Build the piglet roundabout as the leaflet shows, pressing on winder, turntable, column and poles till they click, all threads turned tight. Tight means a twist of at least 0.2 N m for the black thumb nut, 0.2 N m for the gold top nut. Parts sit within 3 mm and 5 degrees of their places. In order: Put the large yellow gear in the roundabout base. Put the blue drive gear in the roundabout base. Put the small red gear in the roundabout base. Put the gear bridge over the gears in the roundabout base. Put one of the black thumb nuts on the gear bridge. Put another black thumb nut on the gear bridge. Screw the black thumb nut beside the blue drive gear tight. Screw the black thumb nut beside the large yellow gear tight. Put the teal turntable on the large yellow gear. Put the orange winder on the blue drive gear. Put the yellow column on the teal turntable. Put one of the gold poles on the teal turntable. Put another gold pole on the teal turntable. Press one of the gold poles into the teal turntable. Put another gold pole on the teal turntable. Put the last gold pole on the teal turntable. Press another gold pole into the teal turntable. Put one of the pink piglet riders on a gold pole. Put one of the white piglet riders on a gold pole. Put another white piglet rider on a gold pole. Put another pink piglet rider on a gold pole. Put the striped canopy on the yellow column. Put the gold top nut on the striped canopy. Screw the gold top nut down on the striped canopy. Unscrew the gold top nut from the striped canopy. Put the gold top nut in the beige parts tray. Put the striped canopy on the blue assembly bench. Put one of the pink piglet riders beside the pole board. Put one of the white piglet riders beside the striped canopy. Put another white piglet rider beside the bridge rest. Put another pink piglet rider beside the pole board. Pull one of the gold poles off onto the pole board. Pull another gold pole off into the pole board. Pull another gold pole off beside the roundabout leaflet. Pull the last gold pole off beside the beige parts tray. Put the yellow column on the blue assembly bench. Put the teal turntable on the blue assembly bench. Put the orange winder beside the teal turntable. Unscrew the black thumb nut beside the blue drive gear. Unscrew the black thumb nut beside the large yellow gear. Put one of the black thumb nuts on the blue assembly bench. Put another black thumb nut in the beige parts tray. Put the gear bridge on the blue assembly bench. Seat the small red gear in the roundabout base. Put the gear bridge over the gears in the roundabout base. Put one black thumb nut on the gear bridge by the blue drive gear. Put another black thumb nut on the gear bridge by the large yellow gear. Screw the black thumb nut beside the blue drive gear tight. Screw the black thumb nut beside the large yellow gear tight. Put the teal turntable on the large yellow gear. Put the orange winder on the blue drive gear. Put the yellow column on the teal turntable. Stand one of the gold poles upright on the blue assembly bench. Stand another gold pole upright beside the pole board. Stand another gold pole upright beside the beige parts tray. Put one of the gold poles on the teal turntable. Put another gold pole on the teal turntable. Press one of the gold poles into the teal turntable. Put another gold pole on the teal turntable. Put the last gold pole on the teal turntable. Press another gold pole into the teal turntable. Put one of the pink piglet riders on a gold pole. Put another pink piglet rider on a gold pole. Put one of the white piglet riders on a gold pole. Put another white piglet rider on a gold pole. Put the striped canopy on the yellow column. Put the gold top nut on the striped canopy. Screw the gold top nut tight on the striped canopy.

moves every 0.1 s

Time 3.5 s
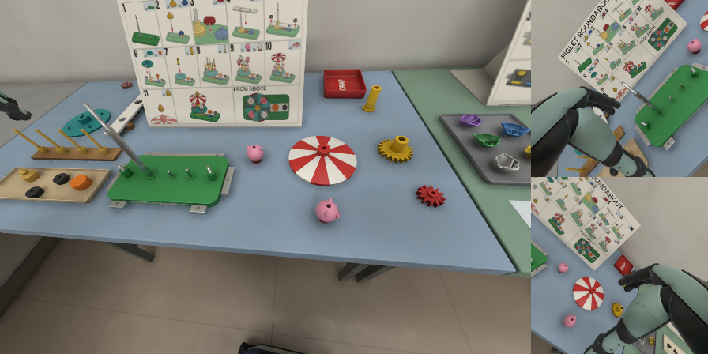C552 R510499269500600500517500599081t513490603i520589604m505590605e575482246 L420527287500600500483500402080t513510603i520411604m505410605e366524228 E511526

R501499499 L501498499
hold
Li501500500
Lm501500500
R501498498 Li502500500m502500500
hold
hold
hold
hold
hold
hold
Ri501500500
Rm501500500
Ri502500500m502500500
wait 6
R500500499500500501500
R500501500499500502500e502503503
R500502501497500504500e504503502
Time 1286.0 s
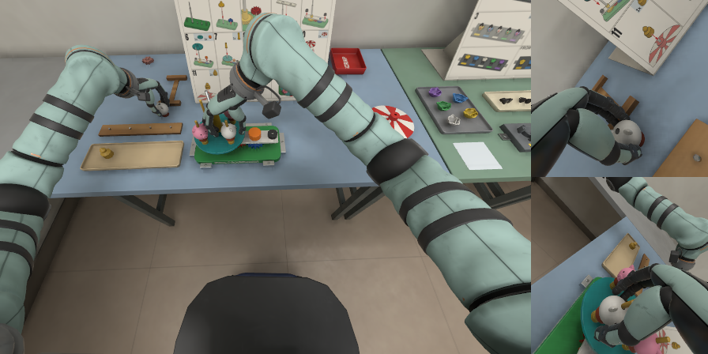C562 R478584324500600503400500501046t513510605i521568605m505569606e558572293 L421603364500600500485500401030t512485605i521443606m505441605e391575273 E501546

Lt501492499i499502499m500502499
Ri499501500 L501496499
R501498499 L502486498t501494499
L505475496t500494499i500503499
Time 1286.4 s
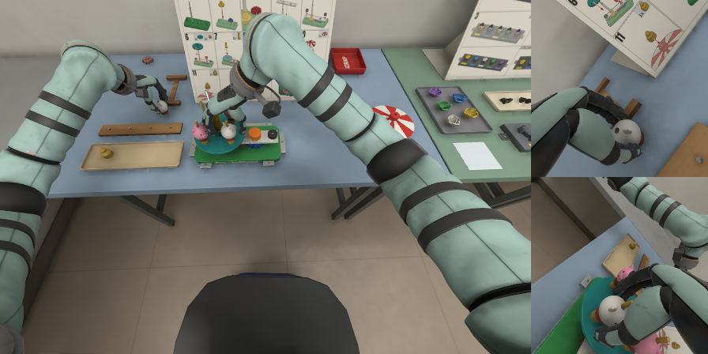C562 R478584324500600503400500501047t513510605i520568605m505569606e558572293 L421599364500600500484500401029t513483605i520441606m506441605e391574274 E501546

R501497499 L515469490500499500500
R501495499 L526465485
R501483498e496493503 L531464482500498500500i499504499m500503499
R502470498 L532464481t501493499
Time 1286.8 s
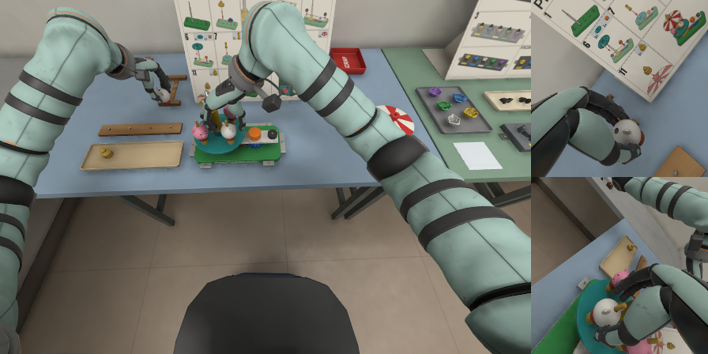C562 R478579324500600503400500501047t513510605i520569605m505569606e558570294 L432585357500600501487501401029t512483605i520442605m506441605e390569276 E501546

R507462499500502500500 L533465481499499500500t501492498m500504499
R515462501500504500500 L534467480499498500500
R532477506500509500500 L536470478
R547494511499513500500 L538473478500499500500t501492499i500505499
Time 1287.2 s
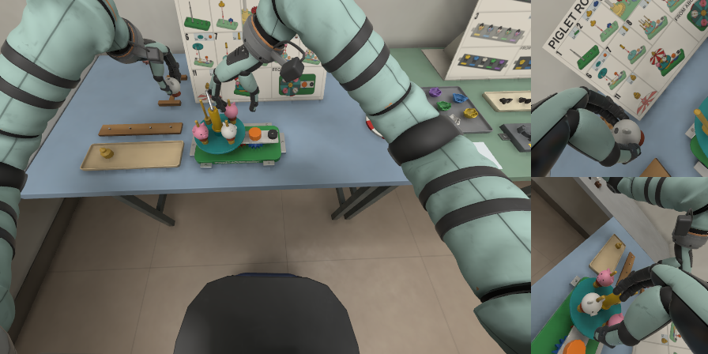C562 R488567326500600503401500511047t513510605i520569605m505569606e564562297 L447572349500600501489501401028t513482604i520442605m506441605e392561281 E501546

R553503513499515501500e540510492 L540476478500498500500
R553505513500515500500e538512489 L539479478
R553506513500515499500e537508487 L529489482499499499500
R552505513499515500500e536506485 L518498488
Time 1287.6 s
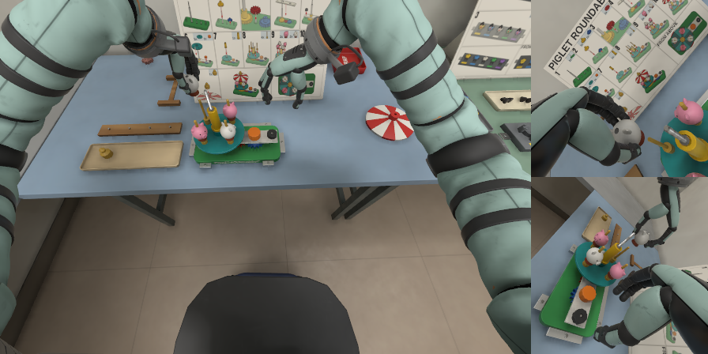C562 R511570332500600502406499534047t513510605i520569605m505569606e582565292 L460566341500600501492501400028t513482604i521442605m506441605e397553286 E501546

R551506513499515500500e533506484 L508501494
R551507513499515499500e531506483
R552508513500515499500e528506482
R551509513500516500500e526506482
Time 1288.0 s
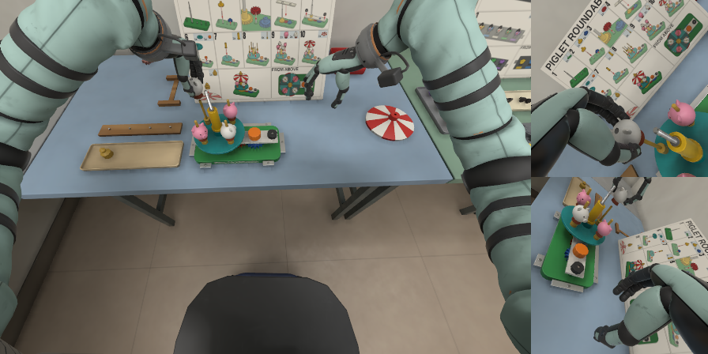C562 R534574338500600502416499555047t513510605i520569605m505569606e596568283 L461566340501600500491500400028t513482604i521442605m506441605e398553287 E501546

R551511513500516500500e523507482
R551513512500515499500e520507482
R550514512500515499500e516507482
R549515513500515500500
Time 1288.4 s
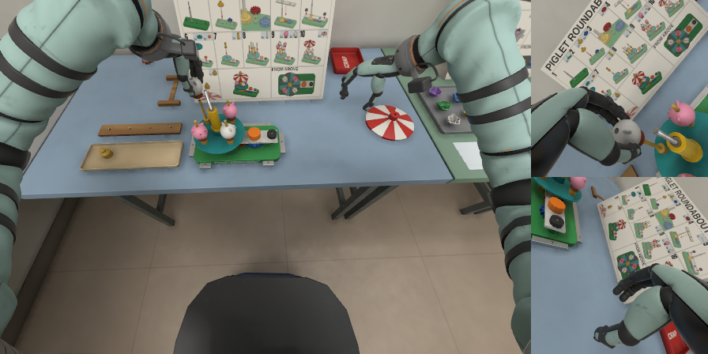C562 R557580344500600501432499573047t513510605i520569605m505569606e606571275 L461566340501600500491500400028t513482604i521442605m506441605e398553287 E501546

R549515512500515500500
R549516512500516499500
R549516513499516499500
R549516512500515500500e504506492
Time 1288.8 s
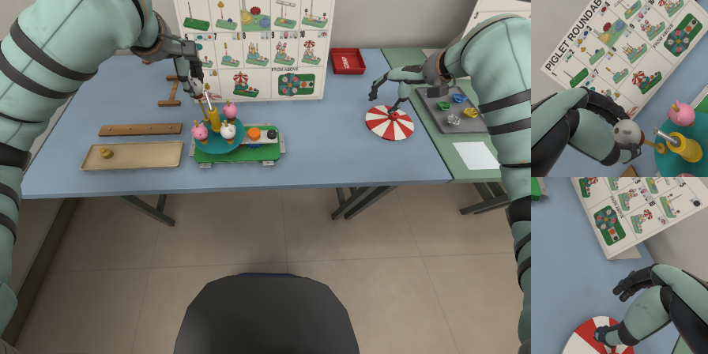C562 R579588350499600500451500587047t513510605i520569605m505569606e612573268 L461566340501600500491500400028t513482604i521442605m506441605e397554287 E501546

R545514511500514500500e502507494
R538512510500512499500
R522507505500507499500
R506501501
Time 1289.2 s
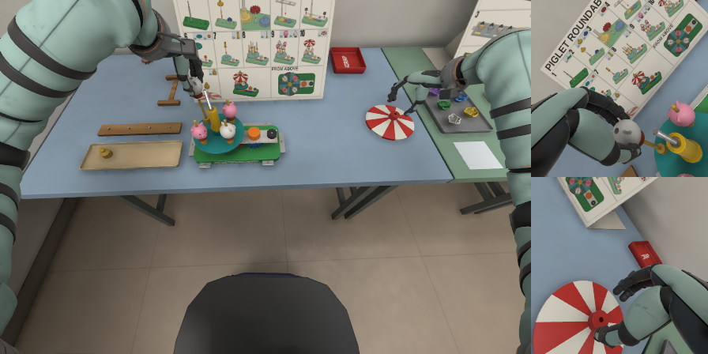C562 R592593353499600499463500593047t513510605i520569605m505569606e613574265 L461566340500600500491500400028t513482604i521442605m506441605e397553287 E501546

R499498499501501499500
R498498499
hold
hold
hold
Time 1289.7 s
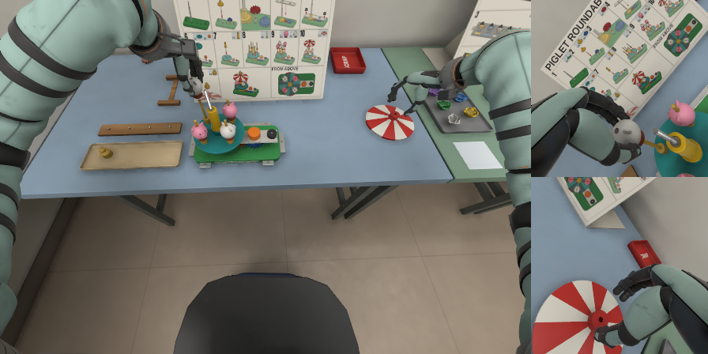C562 R592593354500600500464500593047t513510605i520569605m505569606e613574265 L461566340500600500491500400028t513482604i521442605m506441605e397553287 E501546

R498498499
R497497499
hold
hold
hold
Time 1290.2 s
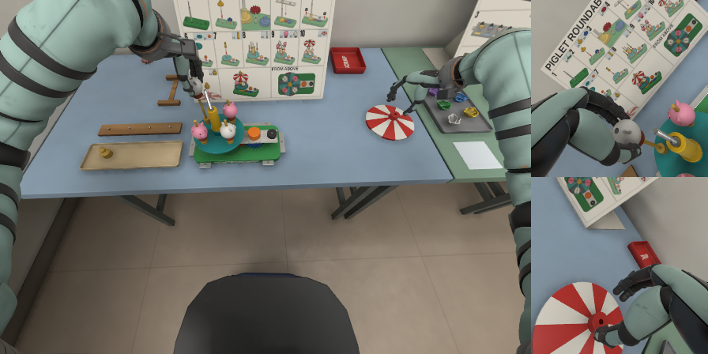C562 R592592354500600500464500593047t513510605i520569605m505569606e613574265 L461566340500600500491500400028t513482604i521442605m506441605e397553287 E501546

L499502499500500502500
L500505499500500504500
L500505499500501503500
L500505499
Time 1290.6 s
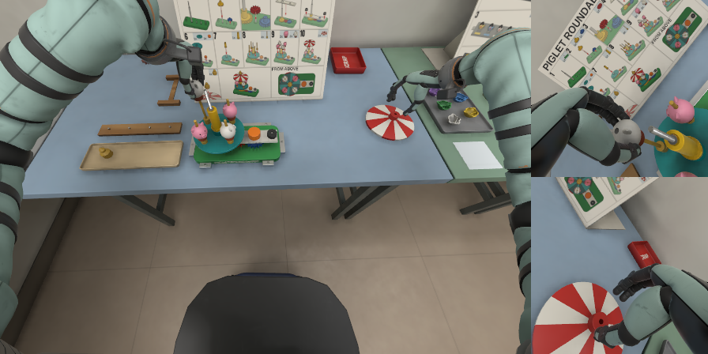C562 R592592354500600500464500593047t513510605i520569605m505569606e613574265 L461568340497600500491500400028t513482604i521442605m506441605e398554287 E501546

L499504499
L499503499
hold
hold
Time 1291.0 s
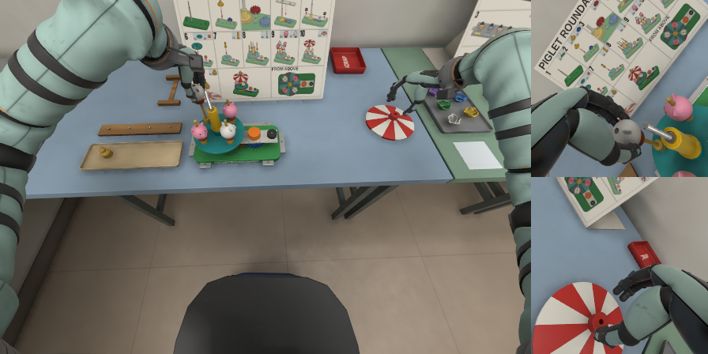C562 R592592354500600500464500593047t513510605i520569605m505569606e613574265 L461570340496600500490500400028t513482604i521442605m506441605e398555287 E501546

hold
L499510498
L499522498t502492499
L499525499
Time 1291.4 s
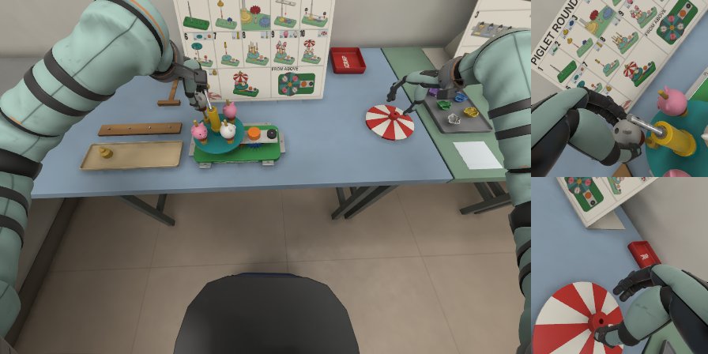C562 R592592354500600500464500593047t513510605i520569605m505569606e613574265 L461577340497600500490500400028t513482605i521442605m506441605e397558286 E501546

L500523499e503521496
L500517499
L500510499
Lt500493499i499503500
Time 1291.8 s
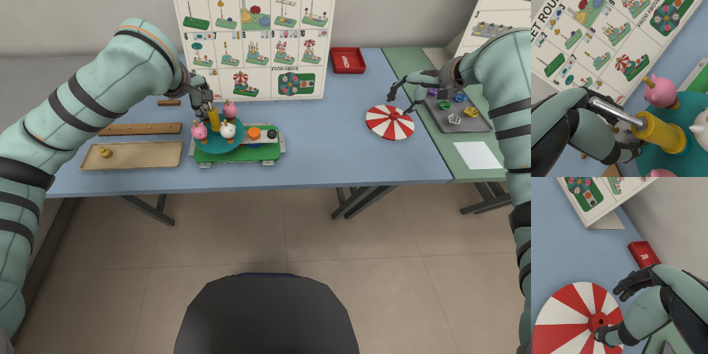C562 R592592354500600500464500593047t513510605i520569605m505569606e613574265 L461584340497600500490500400028t514482605i521442605m506441605e398565284 E501546

Lt500494499m499502499
Lt500493499m499503499
Li499504499
R500499499t500503500i500497500m500497500 Lt500492498m500504499
R503503498i500499500m500498500
R505508496t500507500i500497500m500496499
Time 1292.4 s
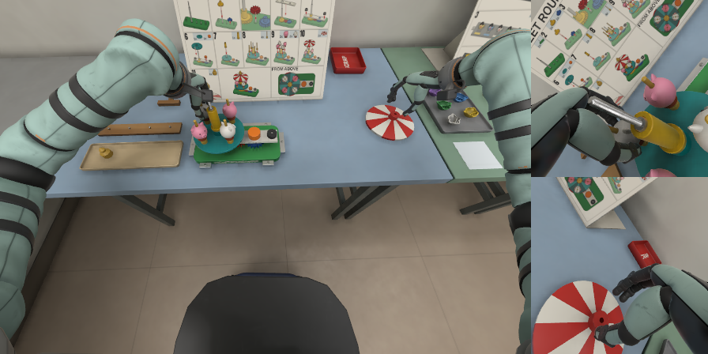C562 R592593354500600500464500593043t513511605i520567605m505567606e613575265 L461584340497600500490500400028t514482604i520442606m505442605e398565284 E501546

R504513497t500504500i500497500m500496500
R501515498t500503500m500497500
R499512499
R499508499
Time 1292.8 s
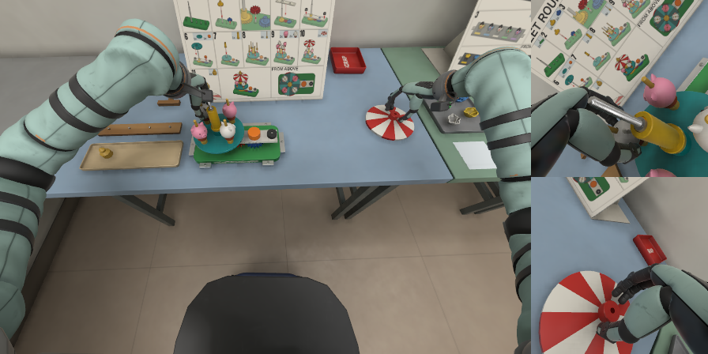C562 R593600353500600500464500593036t513515605i520564605m505564605e613578263 L461584340497600500490500400028t514482604i520442605m505442605e398565284 E501546

hold
R500499499
hold
R499498499
Rt500502500i500497500m500497500 Lt499494499m500503499
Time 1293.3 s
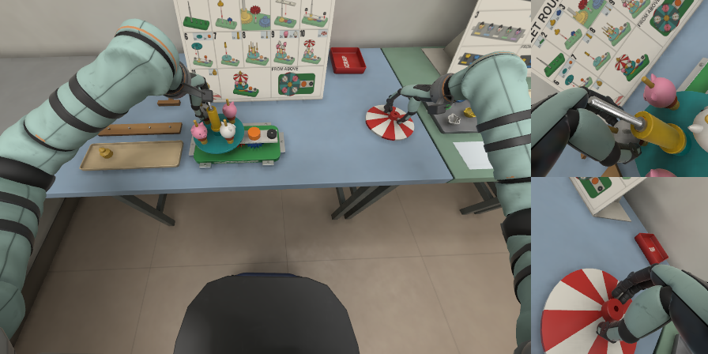C562 R593601353500600500464500593036t513515605i520564605m505564605e613578262 L461584340497600500491500400028t513482604i520442605m505442605e398565284 E501546

Rt500504500i500495500m500495500 Lt500498500i500501500m500501500
Rt500504500i500495500m500495500 Lt500501500i500499500m500499500
Rt500505500i500495500m500495500 Lt500501500i500498500m500498500
Rt499505500i500495500m500494500 Lt500502500i500498500m500498500
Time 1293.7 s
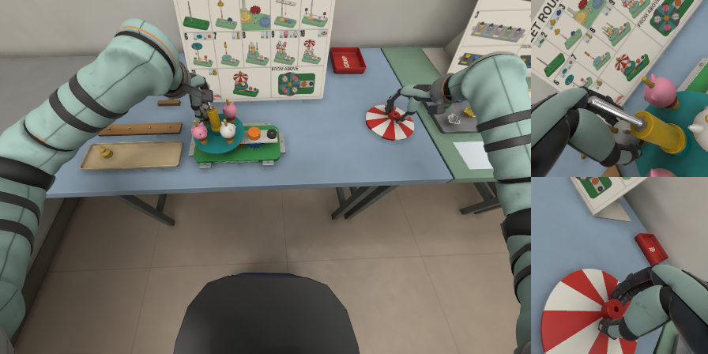C562 R593601353500600500464500593026t513520605i520558605m505558606e613578262 L461584340497600500491500400031t513484604i520440606m505440605e398565284 E501546

Ri500495500 Lt500502500i500497500m500497500
Ri500495500m500494500 Lt500505500i500493500m500494500
Rt500500499i500494500m500494500 Lt500506500i500492500m500493500
Ri500499500m500494500 Lt500504500m500494500
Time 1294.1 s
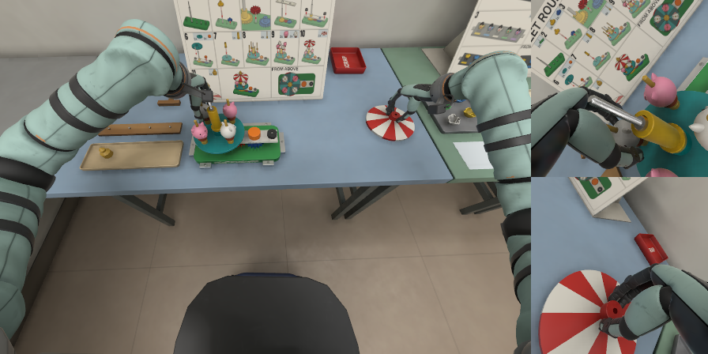C562 R593601353500600500464500593021t513519605i520553606m505553606e613578263 L461584340497600500491500400043t513489604i520433606m505434605e398565284 E501546

Rt501508498i500498499m500498498
Rt501515497i500497499m500498498
Rt501519496i499494498m500496497
R499497499t501516496
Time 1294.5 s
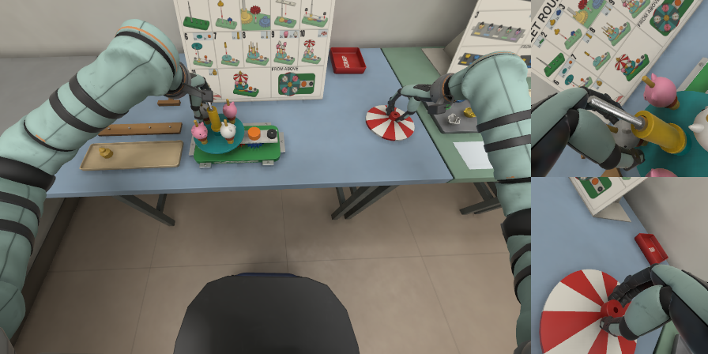C562 R593601353500600500464500593019t513523604i520553605m505554605e613578263 L461584340497600500491500400046t513490604i520431606m505432605e398565284 E501546

R497487499m500493498
R491476498500499500500
R475473494500496500500t501511497m499494498 L499497498
R458475491500493500500t500509498i499495498m499495498 L499495498
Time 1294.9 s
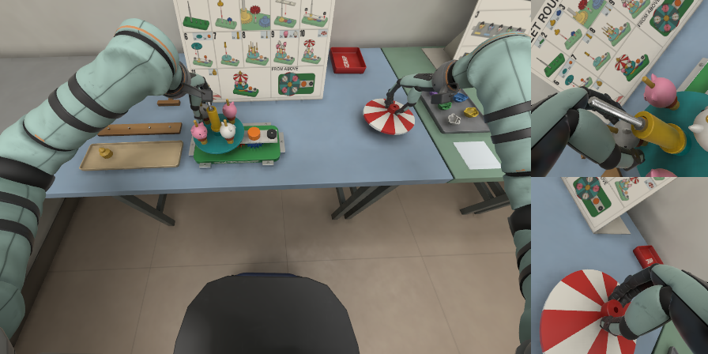C562 R585592352500600500460500592018t513523604i520553605m505554606e613575264 L461583340497600500490500400046t513490604i520431606m505431605e397565284 E501546

R452477491500492500500t500510498e490496515 L499483499
R452477491500492501500t501512497i499494498m500494498e487496517 L498472499500499500500
R452477491500492501500t501513496 L488474496500497500500
R451478491499492500500t501514496i499493498m500493497 L475484492500494500500
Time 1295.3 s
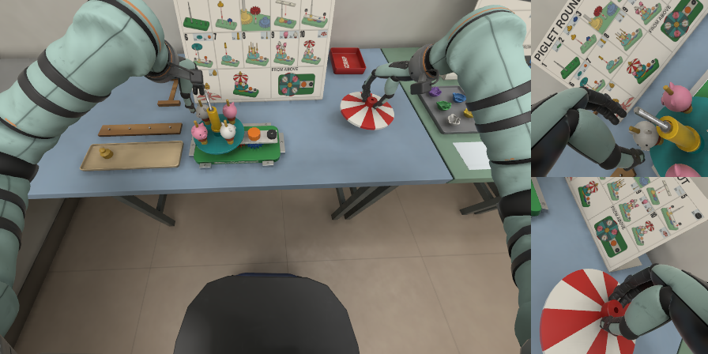C562 R564583348500600500449500586018t513523604i520553605m505554606e609573270 L458574339496600500494500400046t513490604i520431606m505431605e396558285 E501546

R451478490499492500500 L462498489500491500500
R451477490500492501500 L453509488500489499500e470504472
R452477491500493501500 L450515488500488499500
R452477491500493501500e475490523 L450515488500488500500
